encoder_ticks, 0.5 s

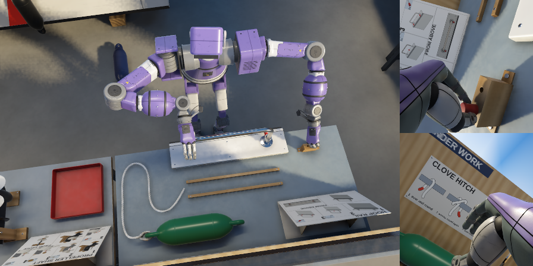R joints 132 55 -110 142 22 -82 99, 500 -136 360, 57 0 -82, 82 0 57, 48, tips 15 15 124, 21 78 125, 4 78 125, -13 79 121. L joints -68 94 50 93 20 -13 35, 455 530 72, 22 45 -87, -90 43 -1, 5, tips 15 -32 124, 16 -60 125, 7 -44 70, -10 -40 62. Torso joints 464. Base. Camera 936 -122 1689, -37 2 -93, 14 99 -3
3555,2669,800,3662,2298,1120,3171,48,15,15,124,21,78,125,4,78,125,-13,79,121,1279,3123,2616,3106,2280,1903,2441,5,15,-32,124,16,-60,125,7,-44,70,-10,-40,62,464,0,0,2048

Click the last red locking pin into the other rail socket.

3550,2668,797,3660,2294,1120,3173,48,15,16,124,21,78,125,4,78,125,-13,79,121,1473,3075,2502,3148,2527,1856,2164,0,16,-43,121,18,-48,122,7,-44,65,-10,-41,57,465,0,0,2048
